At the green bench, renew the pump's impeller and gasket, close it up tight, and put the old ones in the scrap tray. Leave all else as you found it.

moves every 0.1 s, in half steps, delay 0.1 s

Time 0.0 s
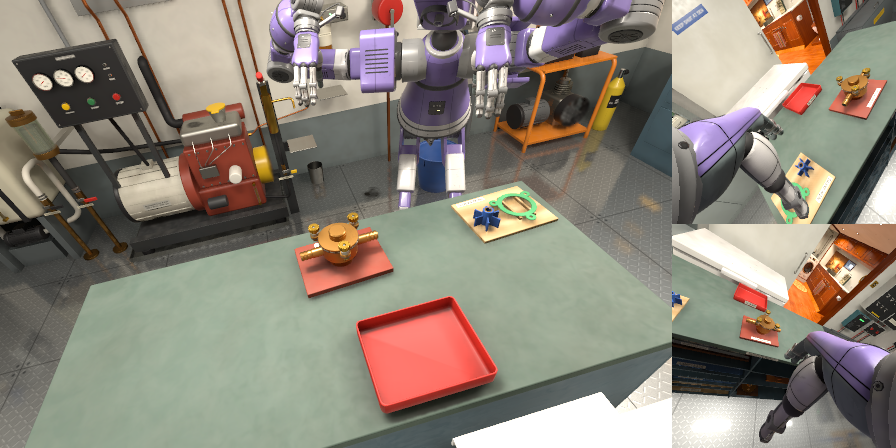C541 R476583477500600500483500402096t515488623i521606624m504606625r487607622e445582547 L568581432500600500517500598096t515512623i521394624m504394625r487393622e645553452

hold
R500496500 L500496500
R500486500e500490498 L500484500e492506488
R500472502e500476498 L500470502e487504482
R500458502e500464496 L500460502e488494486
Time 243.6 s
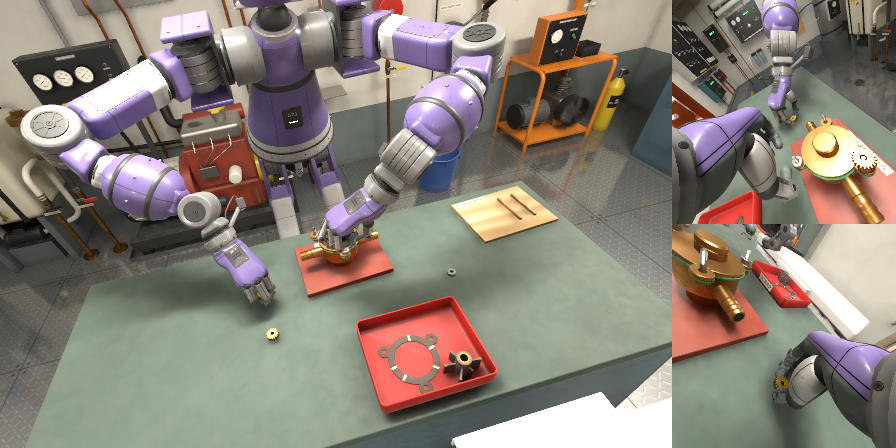C541 R441647365500600501570501429016t515532624i524562626m506564626r490540564e360561398 L493619370493600505594505532016t517476607i517432607m507457575r490460566e564554431

Rm500490496r500500497 L596486501498476496500
Rt502517494 L606496502500474494500
R500494500t502518494r500501497 L612498502500472494500e536488557
R500482500i499491497 L610500502498472494500e532488557
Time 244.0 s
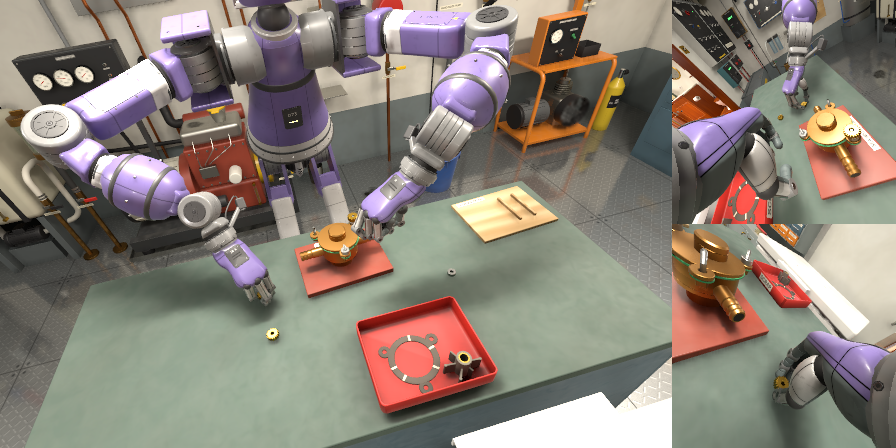C541 R441647365500600501570501429016t515532624i524562626m506563626r490540560e360561398 L514616371495600503587503549015t517475607i517432607m507457575r490460566e573551443

R500464500i499490497r500501497 L608502502498472494500e528494555
R500444500t502519494 L606504502498472494500e524498553
R500428500r500501498 L598514503498474496500e517502541
R500422502m500489496 L576532501498480496500e511512528
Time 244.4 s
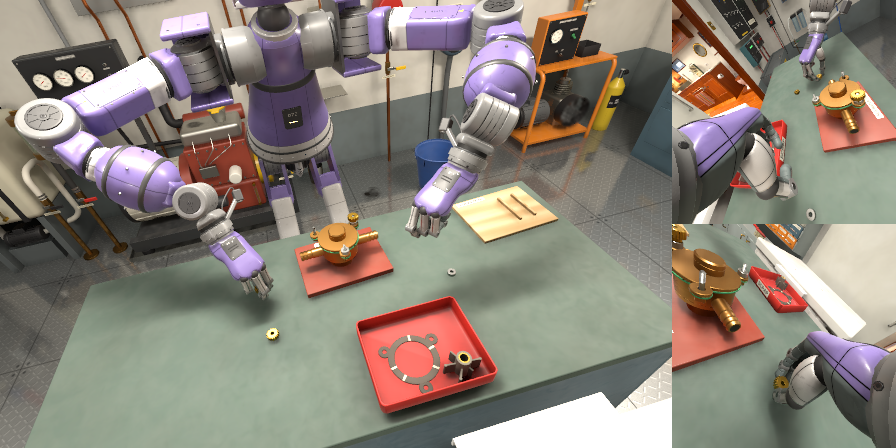C541 R441638365500600501570500429016t515532624i524562626m506563626r490542557e358556400 L537617371498600500575501566015t517475607i517432607m507457575r490460566e578551454

R502418500t502520493r500501499 L556558502500486496500e504524512
R506418502500498500500t502521492i498489496m499489495r500501499 L530582501500492498500e498534498
R520428503500494500500t502522492m499488495 L512594500e491540484
R540448507500488500500 L502596500e489544482
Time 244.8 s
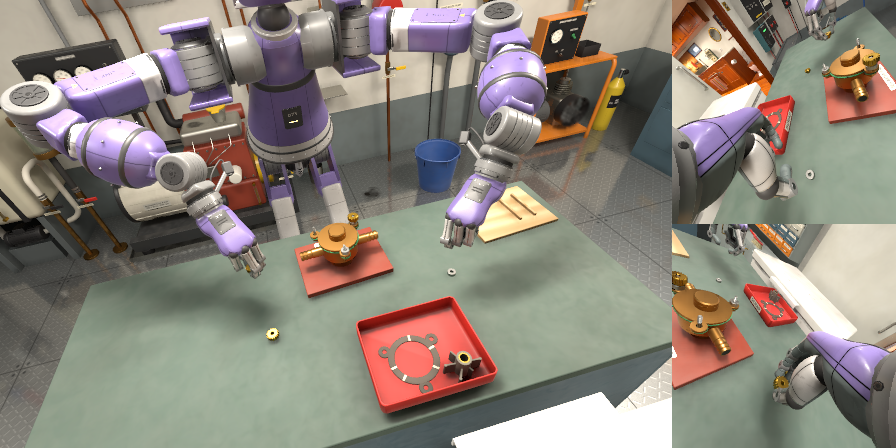C541 R441623365500600500570500429016t515532624i525561626m507563626r490543556e355551402 L547627371500600500569500572015t517475607i517432607m507457575r490460566e579555455

R562466510500482500500 L500578500e489538484
R583484515500476500500 L500554500
R599492519500472500500 L500530498
R605500520500472500500 L500514500
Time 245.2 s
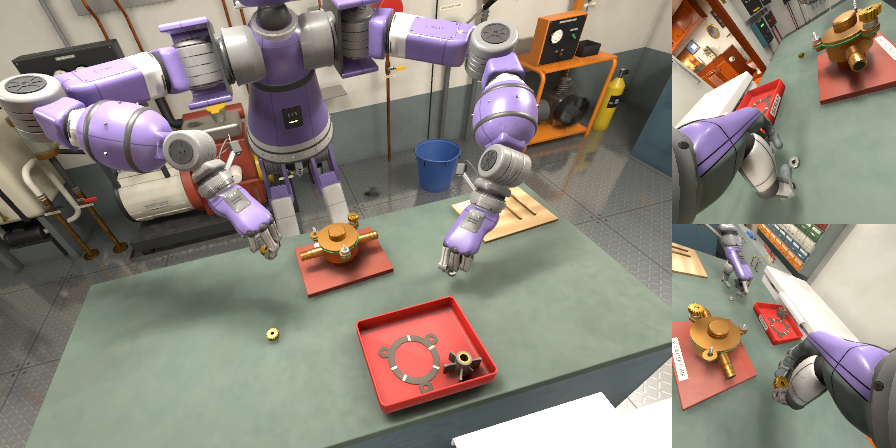C541 R454614367500600500579500438015t515532624i525561625m506563625r490543556e363546395 L547644371500600500569500572015t517475607i517432607m507457575r490460566e576563452

R605500518500472500500
R603502519500470500500e593490455
R595506519500472498500e591494463
R579514515500478498500e573500474
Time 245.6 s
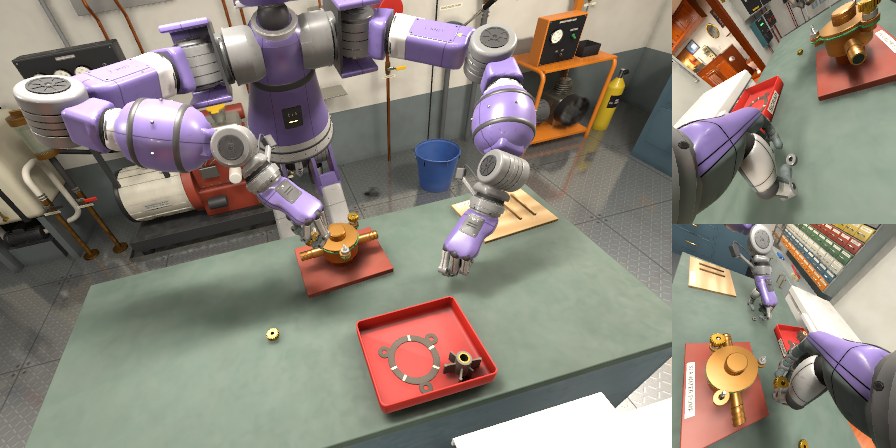C541 R476615371499600500590501456015t515532624i525561625m506563625r490543556e382545384 L547646371500600500569500572015t517475607i517432607m507457575r490460566e576564451

R554518510500486500500
R532510503498492498500
R512518504
R504508500500498498500
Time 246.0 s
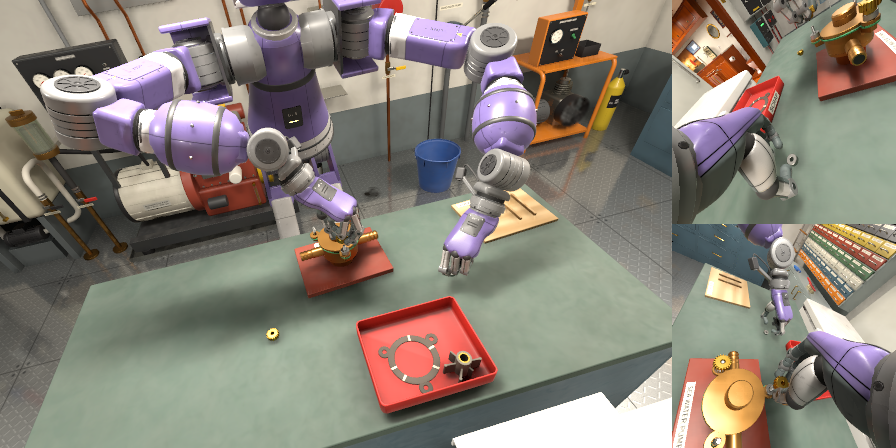C541 R489618373499600500595501467015t515532624i525561625m506563625r490543556e395545379 L547646371500600500569500572015t517475607i517432607m507457575r490460566e576564451

hold
hold
hold
hold
Rt503522492i497489496
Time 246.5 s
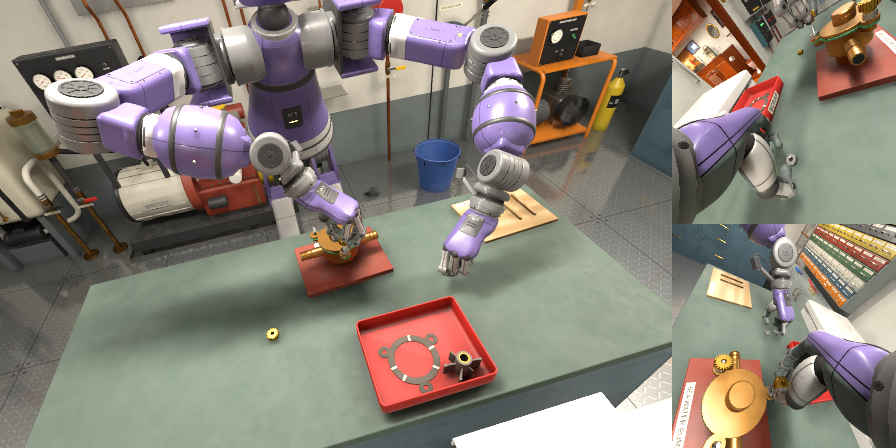C541 R489619373500600500595500468015t515532624i525561625m506563625r490543556e395546379 L547646371500600500569500572015t517475607i517432607m507457575r490460566e576564451

hold
hold
R498500500498500500500
R498502500496500498500
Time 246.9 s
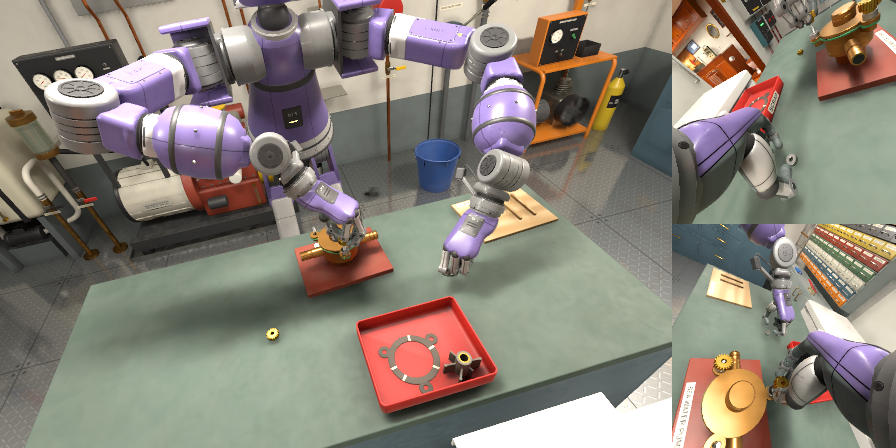C541 R489619373500600500595500468015t516532624i524561625m506563625r490543556e395546379 L547646371500600500569500572015t517475607i517432607m507457575r490460566e576564451

R498508500
R498512500
R500514500
R500514500
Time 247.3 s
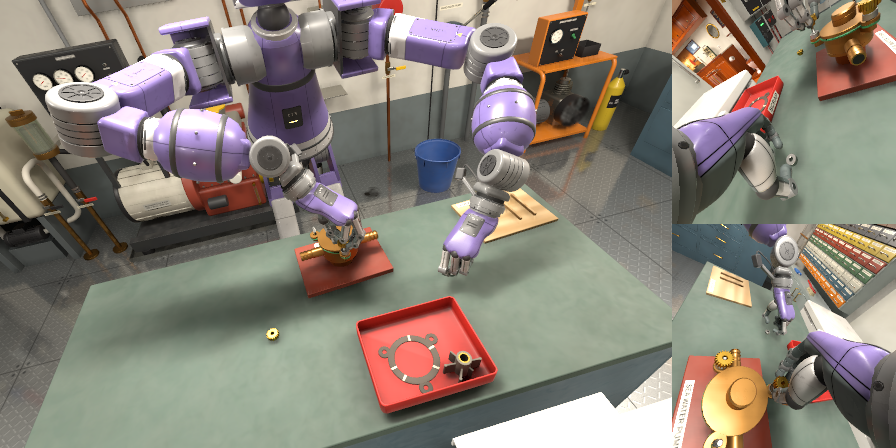C541 R489621373501600498595498468015t516532624i524561625m506563625r490543556e394548379 L547646371500600500569500572015t517475607i517432607m507457575r490460566e576564451

R500512500
R500508500500508500500
R500504502500542500500e504538500
R500502502500582500500
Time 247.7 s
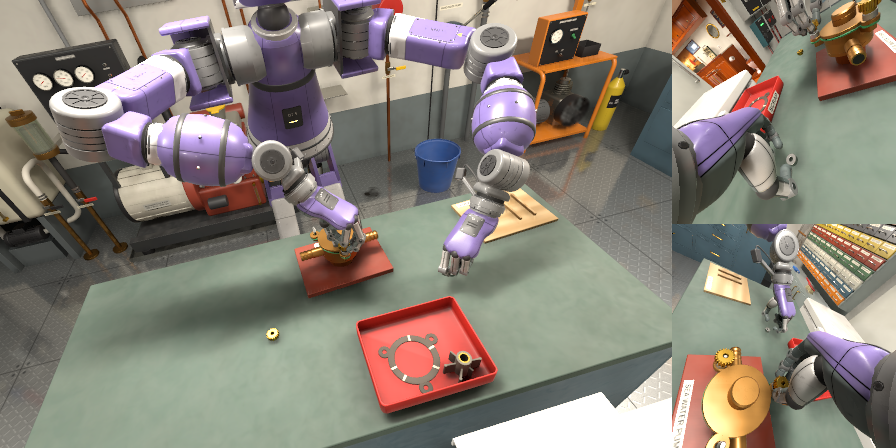C541 R489623373501600498593499463015t516532624i524561625m506563625r490543556e394550379 L547646371500600500569500572015t517475607i517432607m507457575r490460566e576564451

R500502500500602500500
R500502500498606500500
R500502500498608500500e594530493
R500502500498608500500
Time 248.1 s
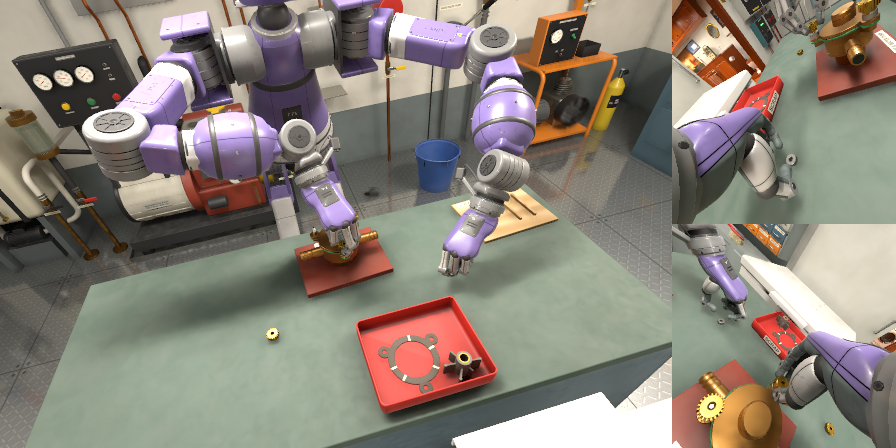C541 R489623373500600498545498411015t516532624i524562625m506563625r490543556e403559378 L547646371500600500569500572015t517475607i517432607m507457575r490460566e576564451

R500502500500606502500e604502502
R500502500500606502500e608472506
R498502500500606502500e604456512
R498502500500608502500e597452519
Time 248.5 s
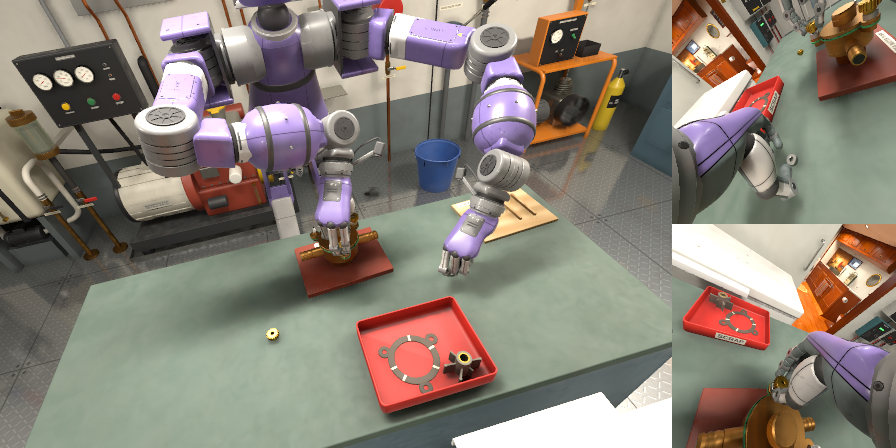C541 R489623373499600499460499408015t516532624i524562625m506563625r490543556e429557379 L547646371500600500569500572015t517475607i517432607m507457575r490460566e576564451

R498502500500604502500e587446525
R498500500500606500500e573462526
R500500500500606500500e545520518
R500500498500606500500e522558511
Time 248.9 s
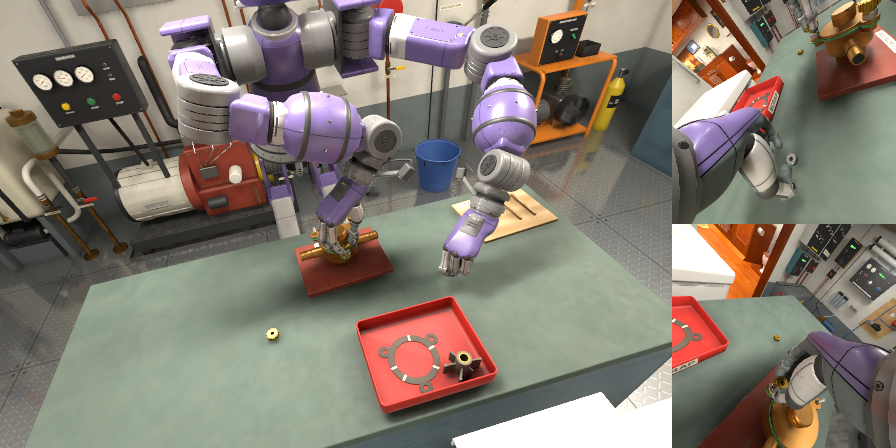C541 R489623373498600500412498452015t517531624i524561625m506562625r490543556e442550382 L547646371500600500569500572015t517475607i517432607m507457575r490460566e576564451

R498500500500606500500
R498500500500606500500t501522492e514526510
R498500500500602500500
R498500500500604500500
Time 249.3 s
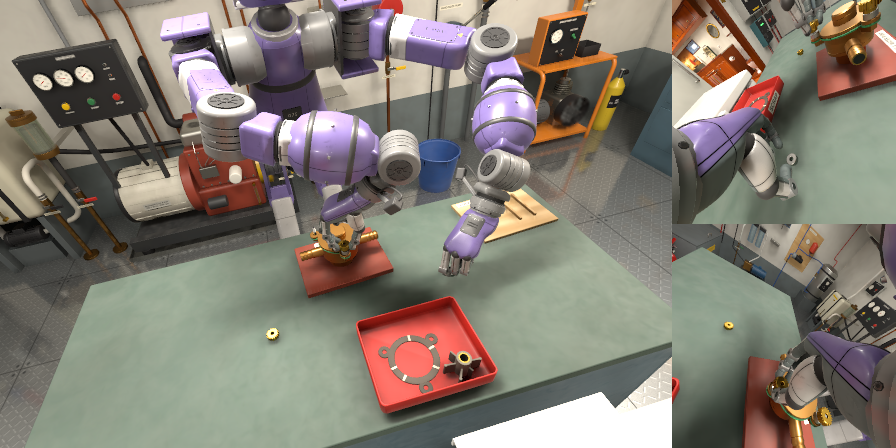C541 R489623373498600502404498529015t516531624i524561625m506562625r490543556e447559385 L547646371500600500569500572015t517475607i517432607m507457575r490460566e576564452

R498502500500604500500e478508491
R498502500500606498500e461494481
R498500500498604498500
R498500500500606498500
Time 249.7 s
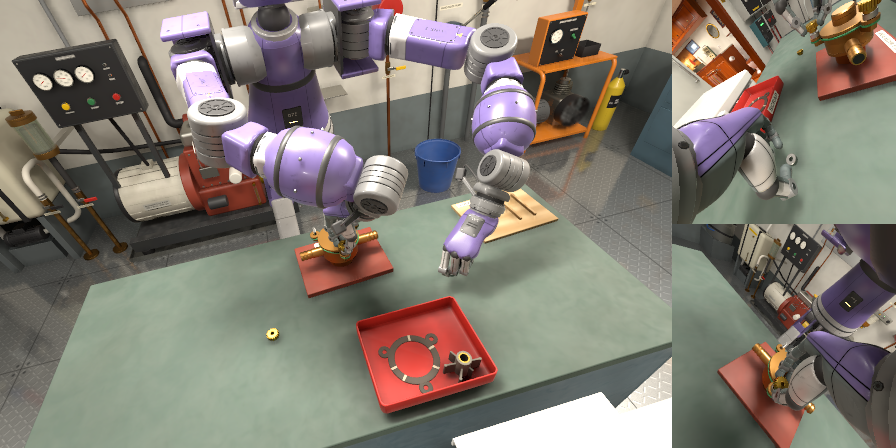C541 R489623373500600502459499591015t516531624i524560625m506562625r490543556e440561382 L547646371500600500569500572015t517475607i517432607m507457575r490460566e576564451

R498500500500606498500
R498500500500604498500
R500500500500606498500
R500500500500608498500
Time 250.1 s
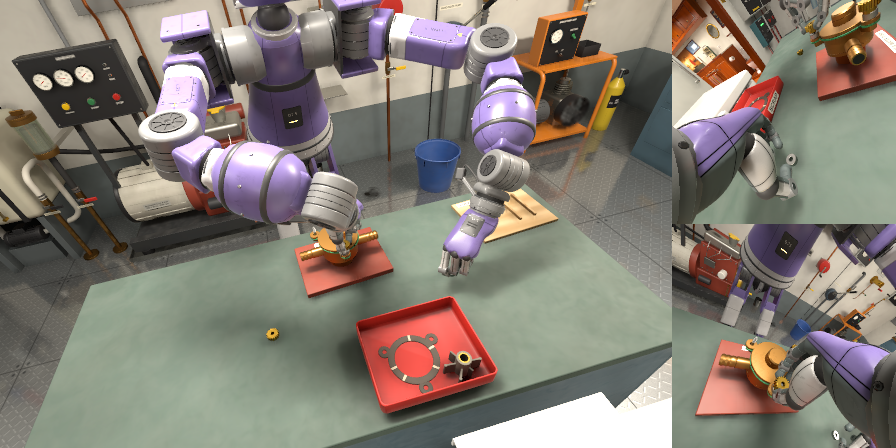C541 R489623373501600501534499594015t515531624i524560625m506562625r490543556e419563378 L547646371500600500569500572015t517475607i517432607m507457575r490460566e576564451

R498500500500606498500
R498500500500598498500
R500500500500562496500
hold
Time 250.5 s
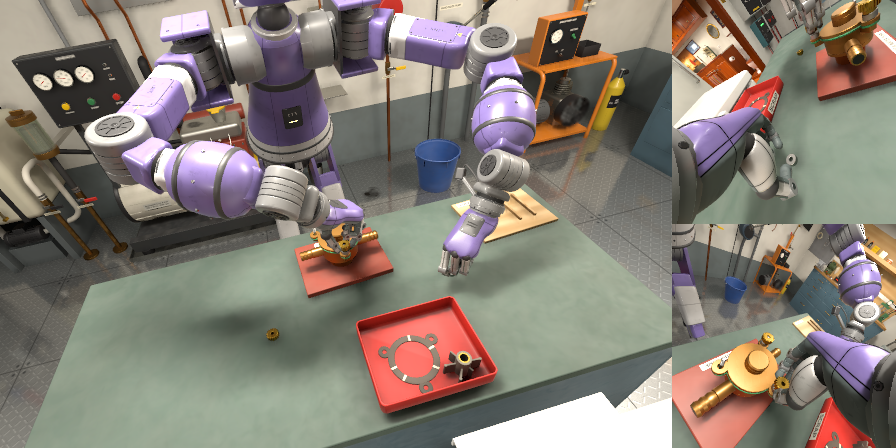C541 R489623373502600501584498554015t514531624i524560625m506563625r490543556e401561378 L547646371500600500569500572015t517475607i517432607m507457575r490460566e576564451

R500500500498504498500
hold
hold
R500500500500498500500t502517495i499493498m500492497
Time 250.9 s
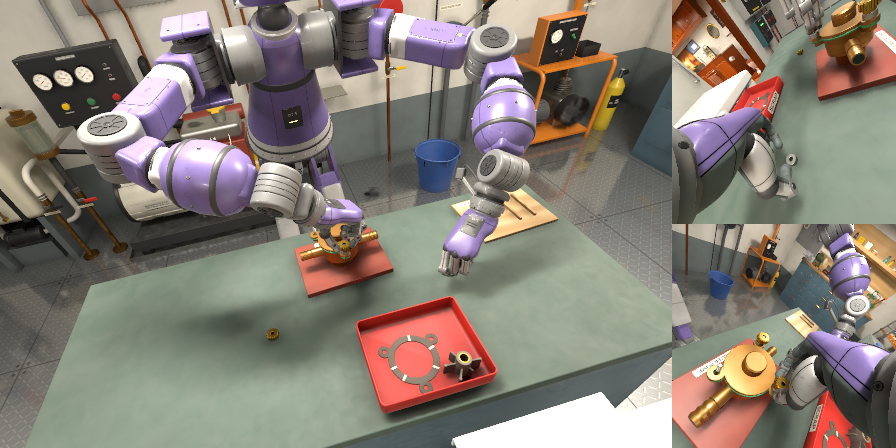C541 R489623373502600500585498552015t514531624i524560625m506563625r490543556e400560378 L547646371500600500569500572015t517475607i517432607m507457575r490460566e576564451

R500500500500498502500t501506499i500498499m500497499
R500500500498500504500t500499500i500501500m500501500
R500500502498494504500t500499500i500501500m500501500
R500500500500454502500t500498500i499502500m500501500
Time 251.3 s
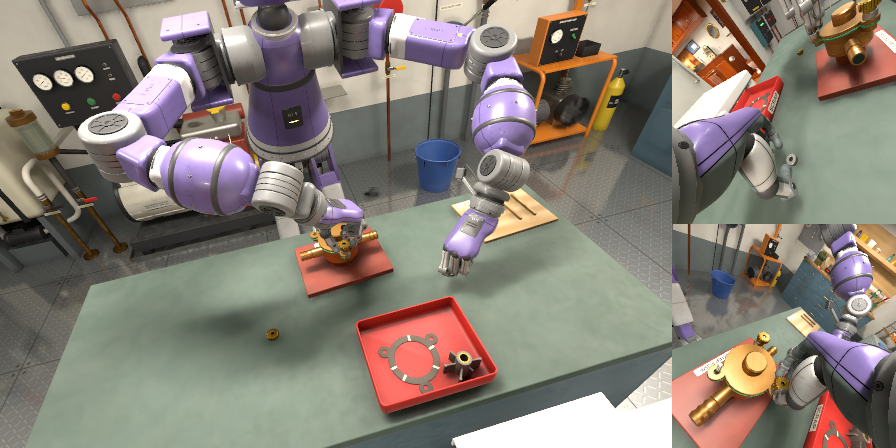C541 R489623373500600500585500553018t514530625i524562625m506564626r490543556e401560378 L547646371500600500569500572015t517475607i517432607m507457575r490460566e576564451

R500500500500412500500t500498500i500502500m500502500
R502500500500390500500t500495500i500506500m500505500r500499502
R502500500500388500500r500499505
R502500500500384502500m500502500r500497507
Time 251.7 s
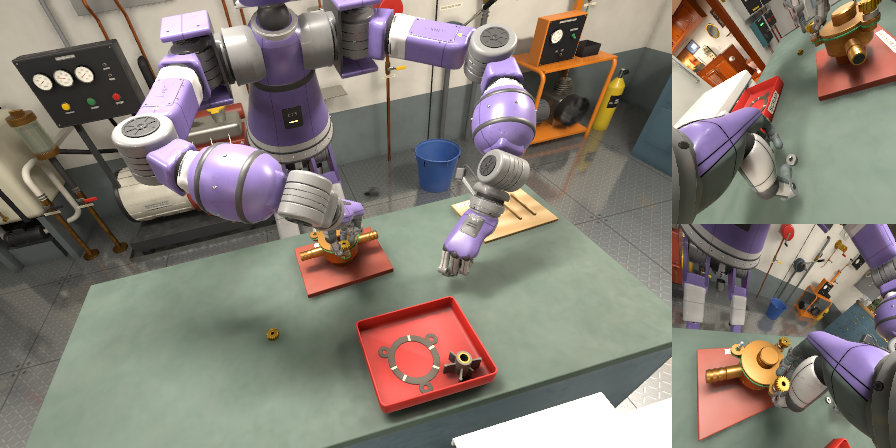C541 R489623373501600500528500596028t514525625i524567625m506569626r490542558e420563378 L547646371500600500569500572015t517475607i517432607m507457575r490460566e576564451

R500500500500386502500t501499500r500498507
R500498500500388502500t501500500r500499505
R500500500498388502500r500500503
R502500500498386500500r500500502
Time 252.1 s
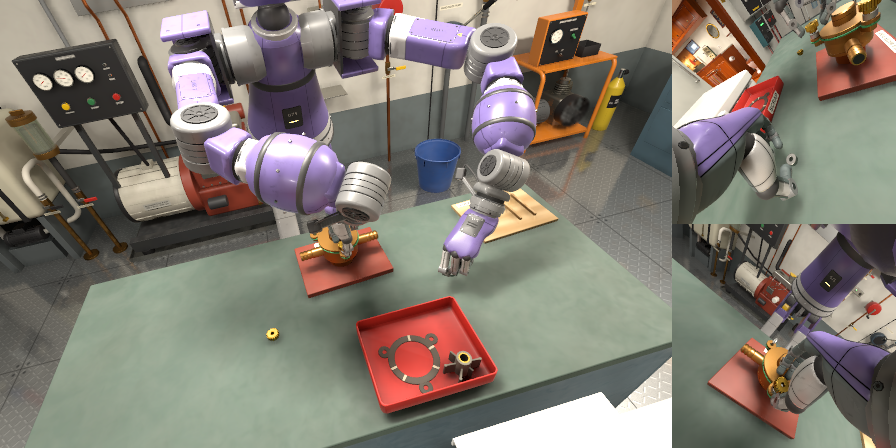C541 R489623373501600501457499590029t515524625i524569625m506569626r490540564e437562381 L547646371500600500569500572015t517475607i517432607m507457575r490460566e576564451

R500500500498386500500
R500500500498384502500e520486507
R500500498498386502500
R500500500500386500500e488490492
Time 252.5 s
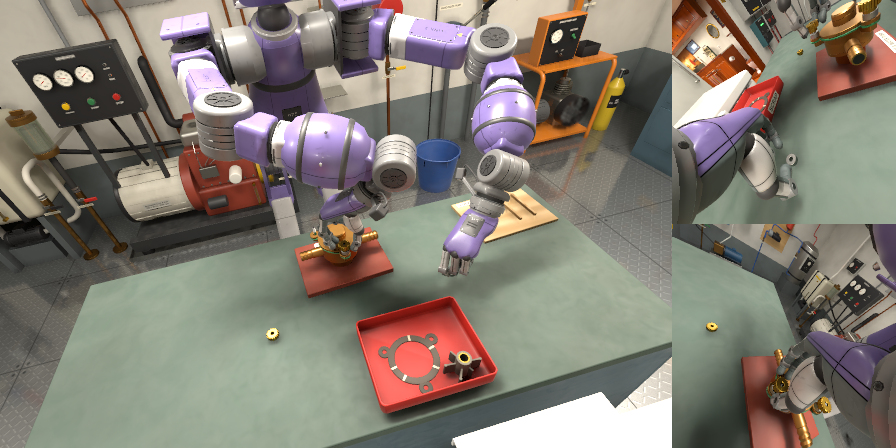C541 R489623373500600500402500518029t515524625i524569625m506569626r490540566e446558384 L547646371500600500569500572015t517475607i517432607m507457575r490460566e576564451

R500498500500390500500e474490489
R500500500500388500500
R500500500500388500500
R500500500500388500500
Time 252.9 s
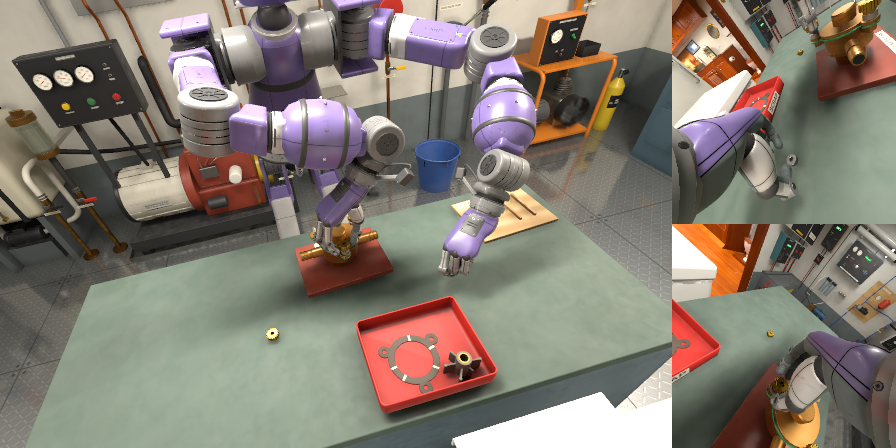C541 R489623373500600500414500448029t515524625i524569625m506569626r490540566e441555382 L547646371500600500569500572015t517475607i517432607m507457575r490460566e576564451

R500500500500388500500
R500500502500390500500
R500500502502388500500
R498500500502386500500
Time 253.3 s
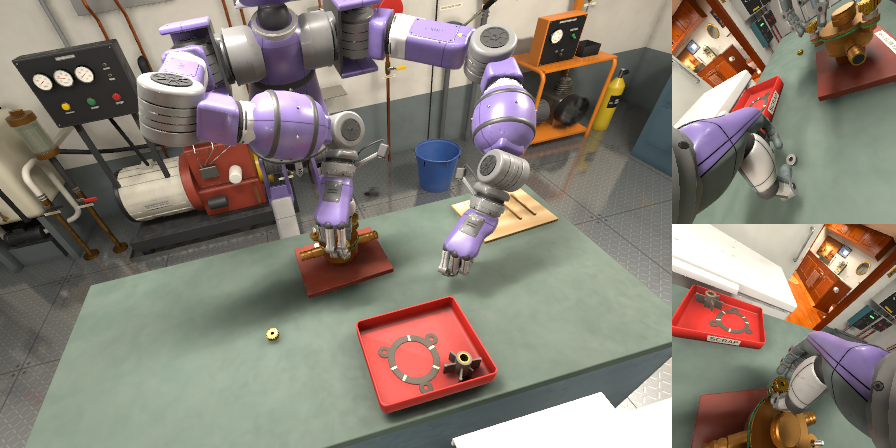C541 R489623373500600500491500400029t515524625i524569625m506569626r490540566e425545378 L547646371500600500569500572015t517475607i517432607m507457575r490460566e576564451

R498500500500390500500
R500500500500388500500e410470501
R500500500502386500500
R500500500502390500500
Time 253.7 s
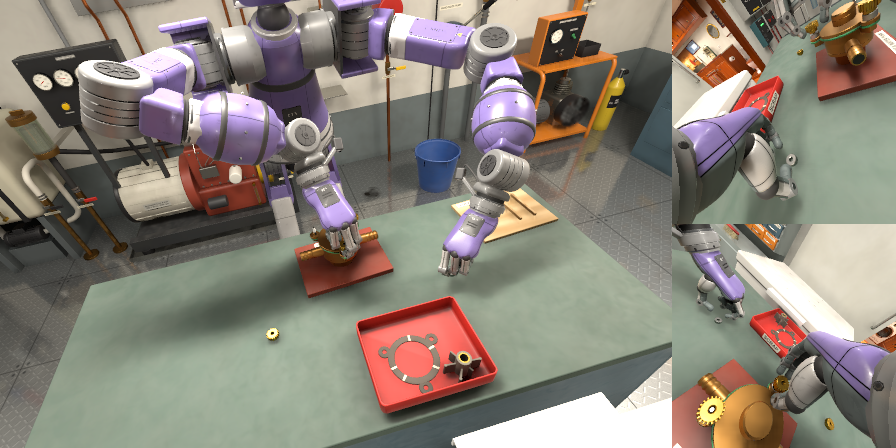C541 R489623373499600500559500419029t515524625i524569625m506569626r490540566e411541378 L547646371500600500569500572015t517475607i517432607m507457575r490460566e576564451

R500500498502396498500e478446513 Le500500498
R502498496502434498500
R502496494500474498500
L500500500
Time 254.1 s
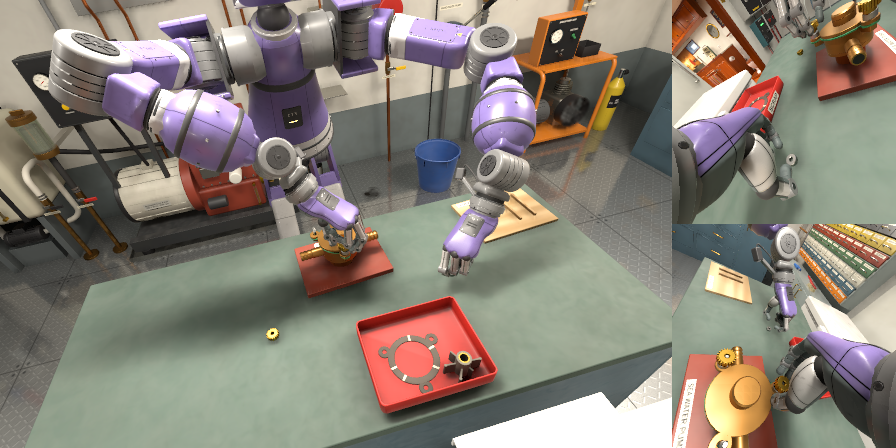C541 R489623373500600499595500468029t515524625i524569625m506569626r490540566e405531380 L547646371500600500569500572015t517475607i517432607m507457575r490460566e576564451

hold
Rt500503500i500497500m500496500
Rt500506500i500495500m500494500
Ri500495500m500494500e494510498
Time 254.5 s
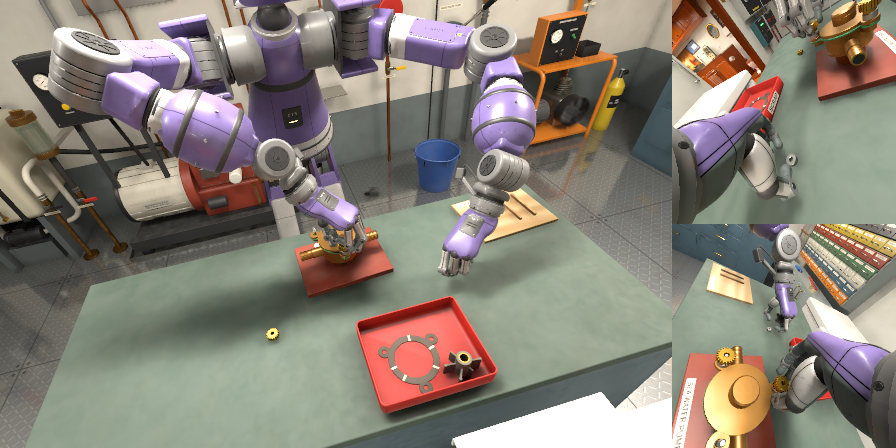C541 R489623373500600500595500468026t515526625i524567625m506567626r490540566e405531380 L547646371500600500569500572015t517475607i517432607m507457575r490460566e576564451

Rt500505500i500494500m500496499
R500500500500502500500t500505500i500494500m500499499e488518496
Rt500501500i499499500m500497499e488518496
Rt501509497i499497498m500494498r500500499
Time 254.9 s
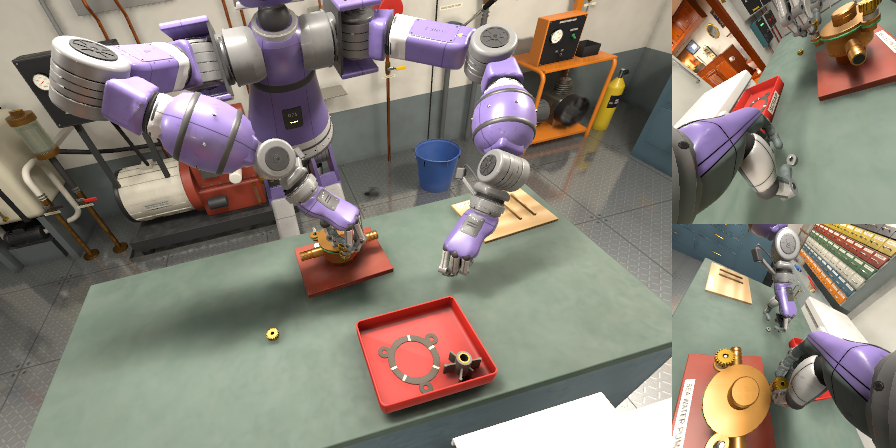C541 R489623373500600500594500467018t515530625i525562626m506564626r490540566e403533380 L547646371500600500569500572015t517475607i517432607m507457575r490460566e576564451

R500500500500502500500t501515495i498494498m499490497r500500497e492516498
R500500500500508500500t501516495i499493498e484524497
R498502502502540500500i499492498r500500497e488542494
R500502500500580500500t502516495m500491496r500500497
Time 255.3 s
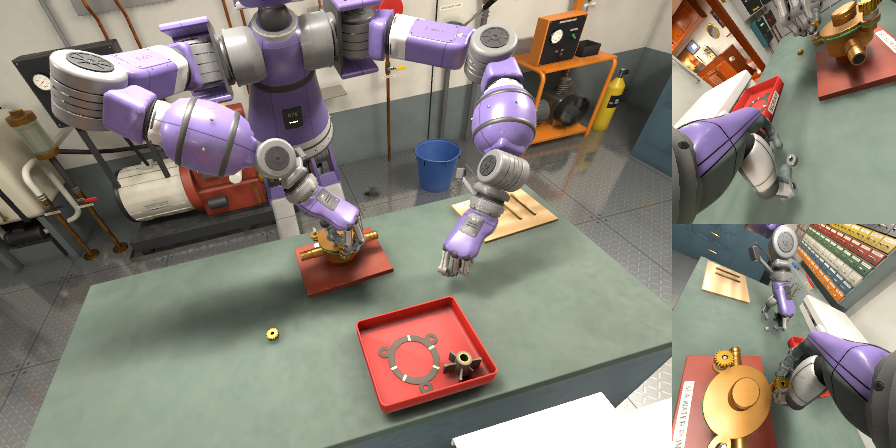C541 R489623373499600500590501455016t514532624i524562626m506563626r490540563e401539379 L547646371500600500569500572015t517475607i517432607m507457575r490460566e576564451

R500500500500604500500t503518494i498491497m500490496
R500500500498614498500t503520493i498490496m500489495r500500497e568534490
R500500500498614500500i498489496r500501497
R500498498498614500500t502520493e606512502
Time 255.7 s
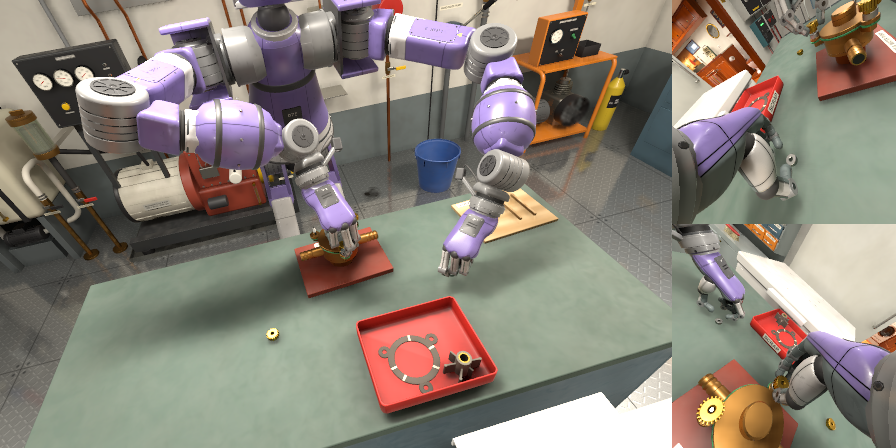C541 R489623373500600500541500409015t515532624i524562625m506562626r490540560e408546377 L547646371500600500569500572015t517475607i517432607m507457575r490460566e576564451

R500498498500612502500r500501498
R500498498500612502500r500501498
R498498498500614502500e585528517
R498500500498612502500e579494521
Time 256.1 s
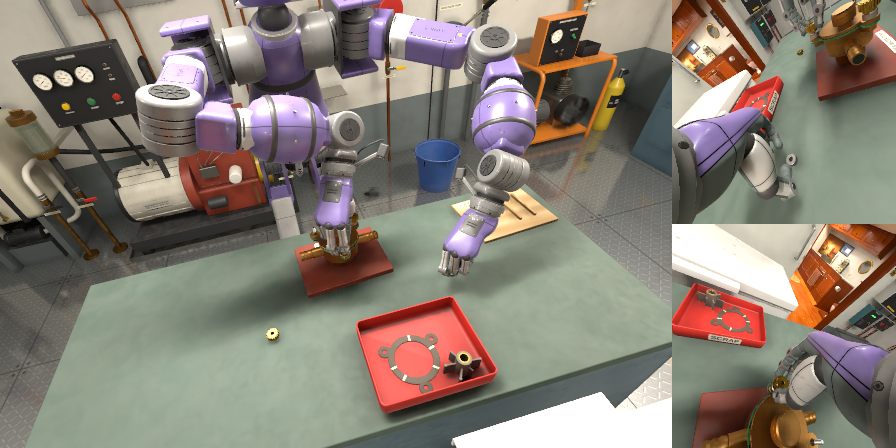C541 R489623373500600501461501408015t515532624i525561625m506562625r490542557e428551378 L547646371500600500569500572015t517475607i517432607m507457575r490460566e576564451

R498500500498614502500t502521492r500501499e577476525
R498498498498612500500
R500498498498614500500e533544515
R498498500500614500500
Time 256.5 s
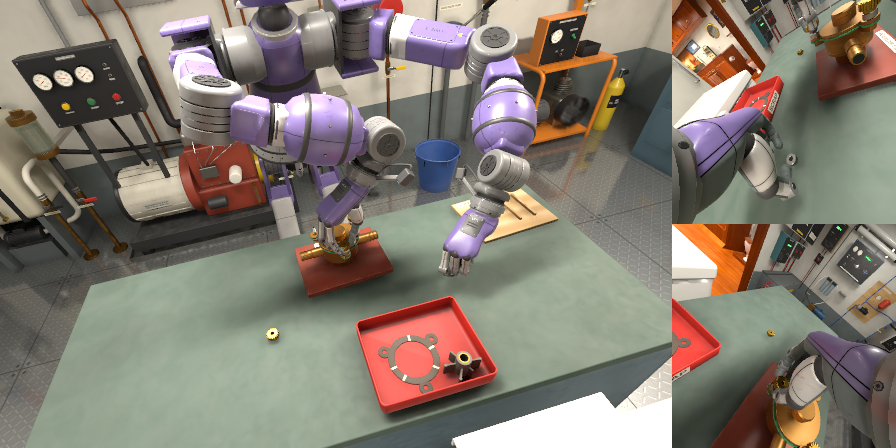C541 R489623373500600500406500466015t515531624i525561625m506562625r490543556e443551383 L547646371500600500569500572015t517475607i517432607m507457575r490460566e576564451

R496498500500614500500
R498498500500610500500
R498498500500614500500
R496498500500610500500e476504489
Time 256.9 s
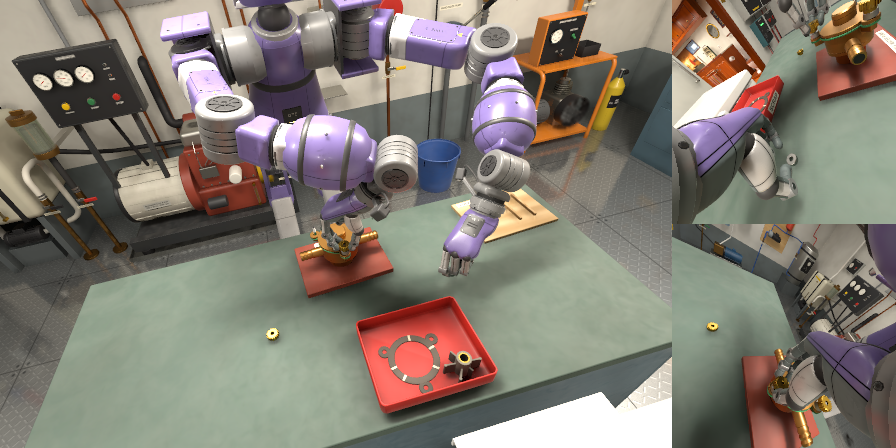C541 R489623373500600500412500547015t515531624i525561625m506561625r490543556e446560384 L547646371500600500569500572015t517475607i517432607m507457575r490460566e576564451

R498498500500612500500e457490481
R498498500498614500500i497491497m500492497
R498498502498612498500
R498498502500612498500
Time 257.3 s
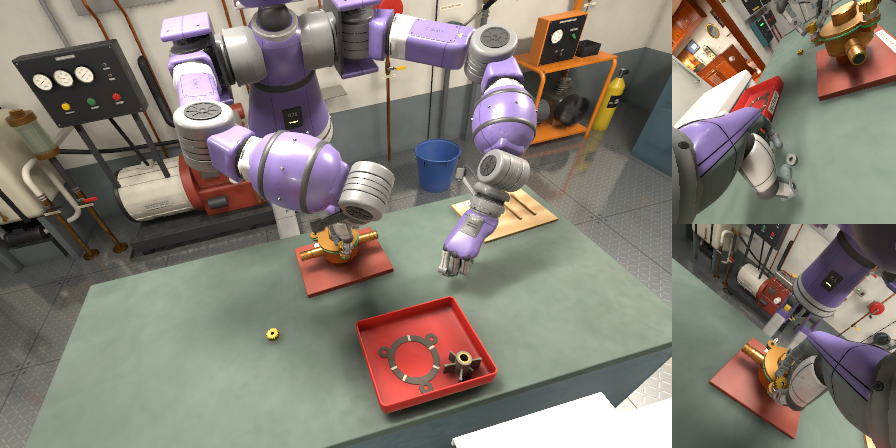C541 R489623373499600500474500597015t514531624i524561625m506561625r490543556e438561381 L547646371500600500569500572015t517475607i517432607m507457575r490460566e576564451

R500498502500614498500
R500498502500610498500
R500498500498612498500
R500498500498610498500
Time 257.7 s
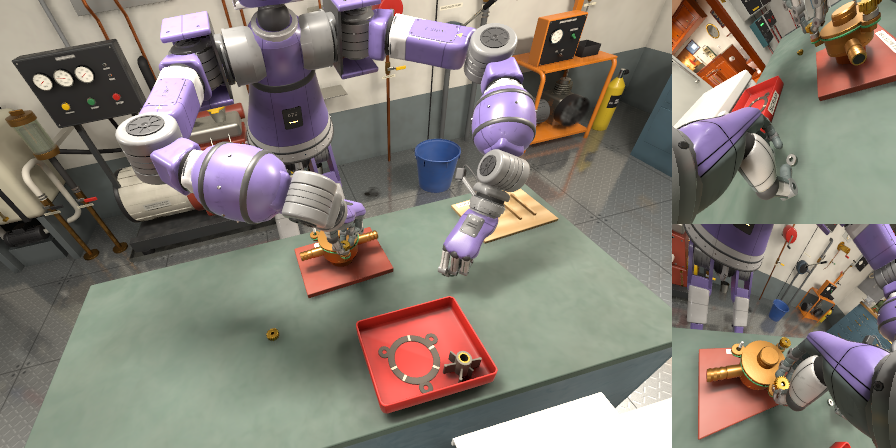C541 R489623373499600500554501584015t514531624i524561625m506561626r490543556e416562377 L547646371500600500569500572015t517475607i517432607m507457575r490460566e576564451

R500496502500576496500
R500496502500534496500
hold
Rt505522493m500490496
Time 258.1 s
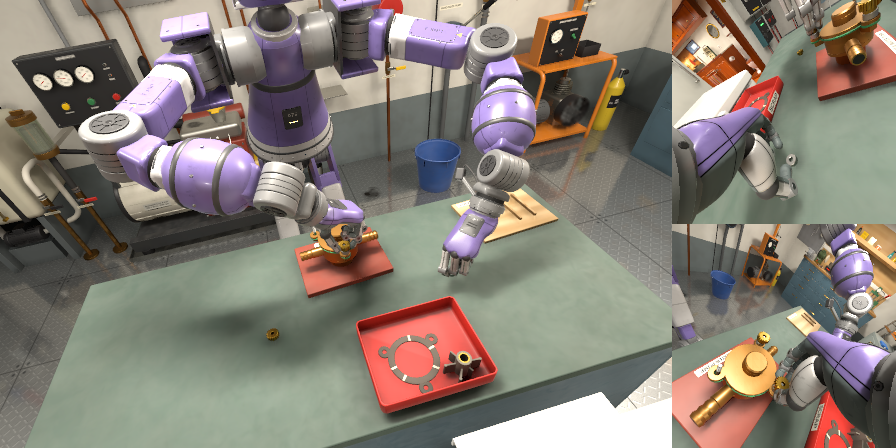C541 R489623373500600501585500552015t514531624i524561625m506562626r490543556e401560378 L547646371500600500569500572015t517475607i517432607m507457575r490460566e576564451

hold
Rt504519494i498491497m500492496
R500498502t501508498i499496499m500496499
R500498502500498500500t499500500i500501500m500501500
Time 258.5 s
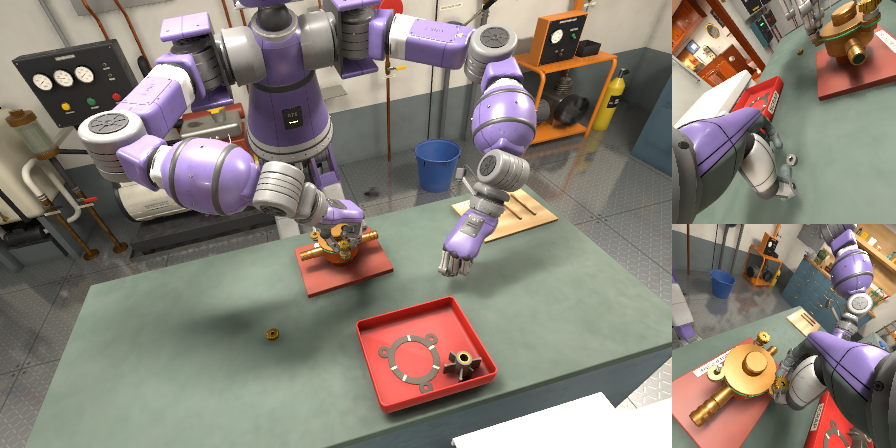C541 R489623373500600500585500552015t514531624i524561625m506562626r490543556e401560378 L547646371500600500569500572015t517475607i517432607m507457575r490460566e576564451

Rt499499500
R500500500500498500500t500499500i500502500m500502500
R500502500498464500500t500499499i500502500m500502500
R500502500498418500500t500496499i500505500m500505500
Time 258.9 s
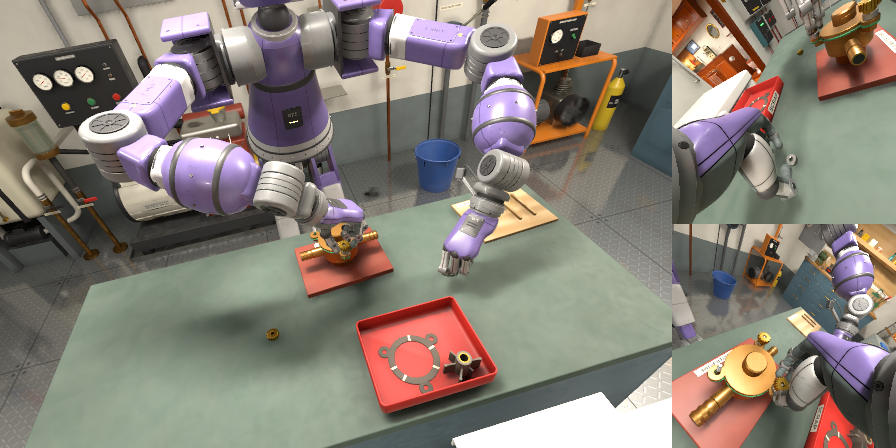C541 R489623373500600500579500561020t514529624i524564625m506565626r490543556e404560378 L547646371500600500569500572015t517475607i517432607m507457575r490460566e576564451

R500502500500394500500t501495500i500505500m500506499r500498505
R502500498502388500500m501504499r500497506
R500500500500386502500t501499501r500497507
R500498500498386502500t501500500m501499500r500499506
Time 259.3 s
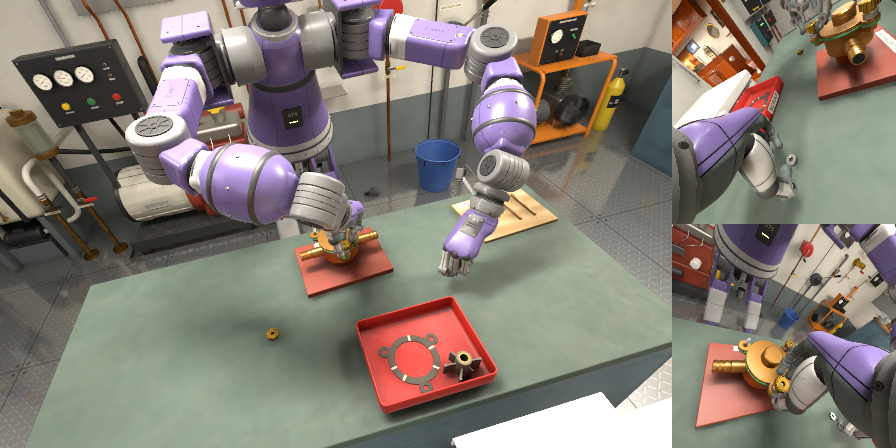C541 R489623373501600500511500599030t514524624i524569625m506570625r490540562e425563378 L547646371500600500569500572015t517475607i517432607m507457575r490460566e576564451

R500498500498386502500m500499500
R500500500500386502500
R500500500498384502500
R500500498498386502500
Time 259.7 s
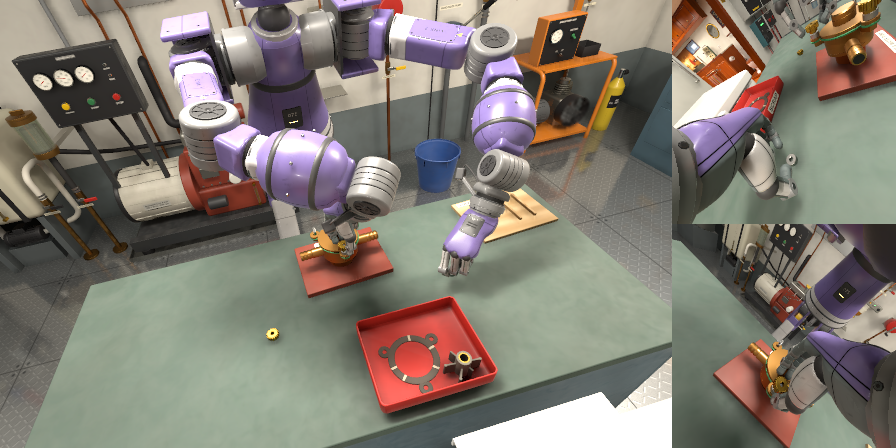C541 R489623373501600501443500582029t515525624i524569626m506569625r490540565e440561382 L547646371500600500569500572015t517475607i517432607m507457575r490460566e576564451

R498500498498386502500
R498500498498388500500e504486500
R500500500500386500500e488492494
R500498500500388500500e476492489
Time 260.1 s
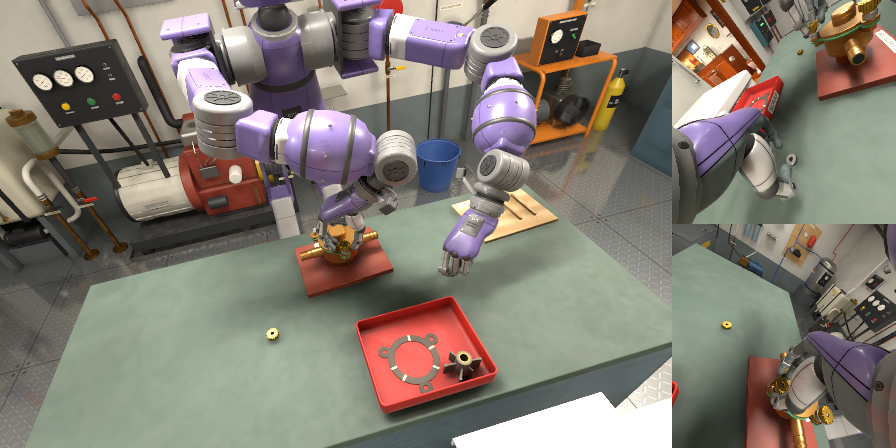C541 R489623373500600500401500513029t515524624i524569626m506569625r490540566e446558384 L547646371500600500569500572015t517475607i517432607m507457575r490460566e576564451

R500498500500386500500
R500500500500390500500
R500500500500388500500
R500502500500388500500
